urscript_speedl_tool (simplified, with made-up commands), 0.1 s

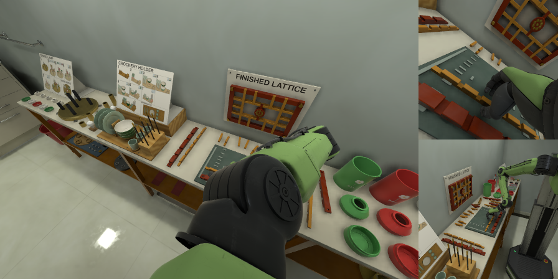R 114 709 386, 3 100 4, 40 -5 92, 35, tips 15 22 124, 24 72 125, 6 72 125, -10 40 66. Base. Head -65 48. Camera 746, 0 74 67, 100 0 0

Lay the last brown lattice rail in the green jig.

speedl(in_tool([0.000, 0.008, -0.085, -0.09, 0.05, -0.04]), a=5)
rq_move(163)
set_thumb([0.000, 0.000, 0.000])
set_index([0.000, 0.000, 0.000])
set_middle([0.000, 0.000, 0.000])
set_ring([0.000, 0.000, 0.000])
set_base([0.000, 0.000, 0.00])
set_head([0.00, 0.00])
